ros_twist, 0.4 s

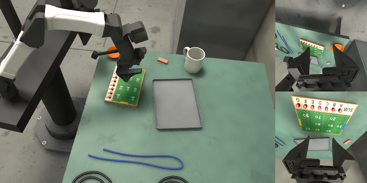R 513 -121 904, 34 1 -94, -5 100 0, 75. L 300 -20 952, 26 -28 -93, -26 90 -34, 75. Camera 704 -764 1714, -13 57 -81, 97 23 1

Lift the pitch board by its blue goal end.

right_twist: {linear: {x: 0.116, y: 0.066, z: -0.063}, angular: {x: -0.02, y: -0.21, z: 0.02}}
right_gripper: {position: 0.075}
left_twist: {linear: {x: 0.017, y: -0.057, z: -0.027}, angular: {x: -0.22, y: -0.12, z: 0.19}}
left_gripper: {position: 0.075}
